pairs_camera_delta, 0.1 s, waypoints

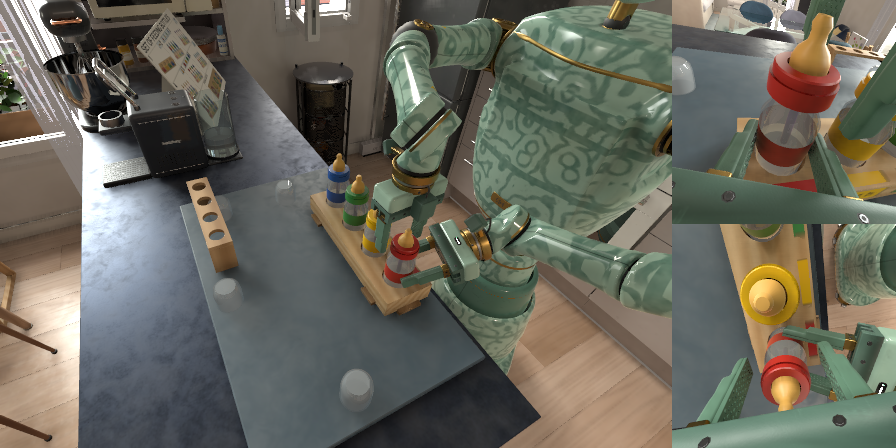R 111 23 604, -4 72 69, 86 -32 39, 68. L 123 82 636, -94 34 9, -17 -69 70, 51. Base. Camera 572, 3 -72 -69

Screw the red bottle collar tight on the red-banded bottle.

R: position x=+9 y=+11 z=-14 rotation rx=+0.9 ry=-20.3 rz=-18.7 | L: position x=+1 y=+0 z=+0 rotation rx=-0.2 ry=-0.2 rz=-0.3 grip=-12 | base forward=+0 left=+0 turn_left=+0.0
